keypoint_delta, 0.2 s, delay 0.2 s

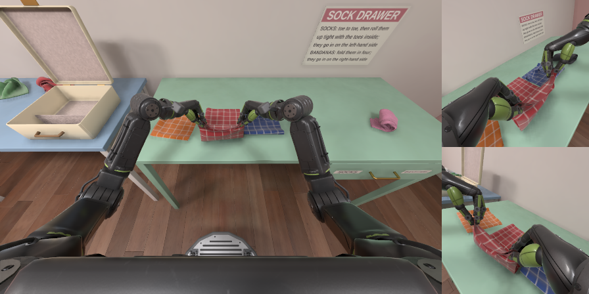R 83 411 444, -44 90 5, -35 -22 91, 0, tips 15 41 125, 21 52 126, 3 49 125, -11 43 120, -28 49 109. L -74 407 441, 44 90 3, -40 23 -89, 0, tips 15 -39 126, 23 -52 126, 4 -52 127, -13 -47 122, -28 -49 109. Base. Head 0 52. Camera 721, 0 79 61, 100 0 0

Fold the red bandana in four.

R500497503502501491499500500t504537481i498478490m502492495r500500499l500500500 L501498502499500499499500499t505461480i496521490m501512494r500500500l500499500
